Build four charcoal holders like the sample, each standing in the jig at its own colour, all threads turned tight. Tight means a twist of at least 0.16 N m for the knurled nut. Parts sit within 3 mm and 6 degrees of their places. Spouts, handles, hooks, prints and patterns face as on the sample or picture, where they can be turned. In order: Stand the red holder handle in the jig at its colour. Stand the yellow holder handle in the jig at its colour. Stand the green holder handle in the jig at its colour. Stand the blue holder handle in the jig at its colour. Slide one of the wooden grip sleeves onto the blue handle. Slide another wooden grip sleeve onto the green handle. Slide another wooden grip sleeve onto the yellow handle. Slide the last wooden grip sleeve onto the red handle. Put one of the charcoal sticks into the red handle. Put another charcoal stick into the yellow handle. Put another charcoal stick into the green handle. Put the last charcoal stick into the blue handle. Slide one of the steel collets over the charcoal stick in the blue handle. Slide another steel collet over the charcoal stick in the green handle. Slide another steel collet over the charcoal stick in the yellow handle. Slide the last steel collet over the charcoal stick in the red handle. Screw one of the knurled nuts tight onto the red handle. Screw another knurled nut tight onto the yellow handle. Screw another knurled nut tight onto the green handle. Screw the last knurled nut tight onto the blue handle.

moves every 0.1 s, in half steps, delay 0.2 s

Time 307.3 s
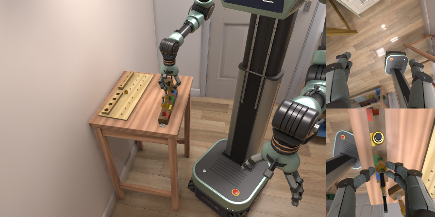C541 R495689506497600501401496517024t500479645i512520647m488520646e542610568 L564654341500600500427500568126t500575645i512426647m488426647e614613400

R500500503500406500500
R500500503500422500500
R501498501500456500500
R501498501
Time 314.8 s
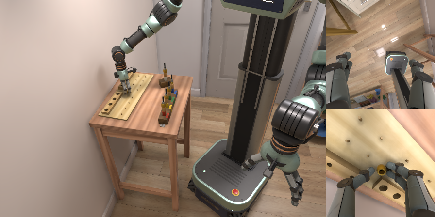C541 R430710533502600497544496410026t500478645i512521646m488521647e493606548 L563654341500600500427500568126t500575645i512426647m488426647e614613400

hold
Rt500504500i500496500m500495500
hold
Rt500504500i500496500m500495500
Rt500504500i500496500m500495500
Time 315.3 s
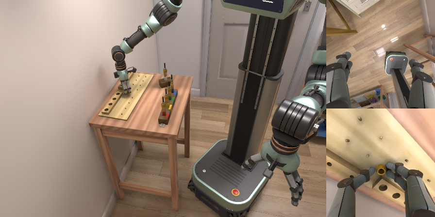C541 R430710533502600497544496410022t500480645i512519646m488519647e493606548 L563654341500600500427500568126t500575645i512426647m488426647e614613400

Rt500504500i500496500m500494499
Rt500499500i500496500m500499499
Ri500496500
Rt500501500i500501500m500499500
Rt500505498i500499499m500496499
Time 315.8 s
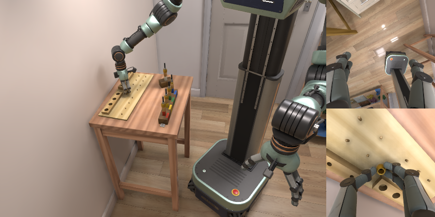C541 R430710533502600497544496410016t500482646i512514647m488516647e493606548 L563654341500600500427500568126t500575645i512426647m488426647e614613400

Rt500508498i500497499m500494499
R503490500t500506498
R503478500t500506498i500496498m500494498
R514464500499488501500
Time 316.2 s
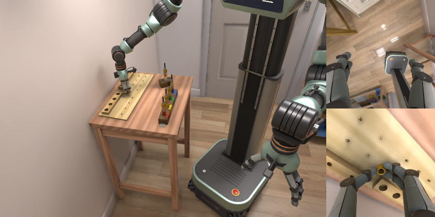C541 R430710533502600497544496410014t500483645i512514646m488516647e493606548 L563654341500600500427500568126t500575645i512426647m488426647e614613400

R538452496500466503500
R562444492501444501500i500496499
R581444488501428501500t500507498m500494498
R591442484501416501500t500508497i500495498m500493497
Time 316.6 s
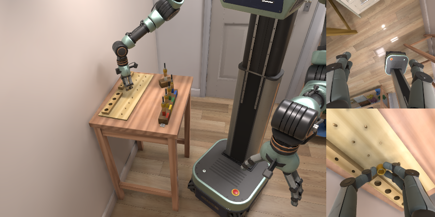C541 R435702532501600498558497419014t500483645i512513646m488515647e497604558 L563654341500600500427500568126t500575645i512426647m488426647e614613400

R594444484500412500500
R595444483500412500500i500494498
R596444481500408500500
R598446483501406499500
